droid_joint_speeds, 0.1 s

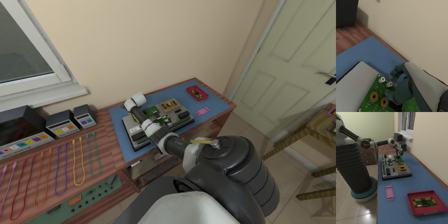R joints 40 8 55 -1 -59 12, 649 -329 78, 0 0 -100, 97 -26 0, 29, tips 15 25 124, 23 69 125, 6 69 125, -10 40 67, -22 39 60. Torso joints 409. Base. Head -46 46. Camera 53 -62 713, 48 -50 -72, -72 -70 1

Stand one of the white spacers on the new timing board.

[0.00, 0.00, 0.00, 0.00, 0.00, 0.00, 0.77, 0.000, 0.027, 0.000, 0.000, -0.016, 0.000, 0.000, -0.020, 0.000, 0.000, 0.000, 0.000, 0.000, 0.000, 0.000, 0.000, 0.000, 0.000, 0.00, 0.00, 0.00]
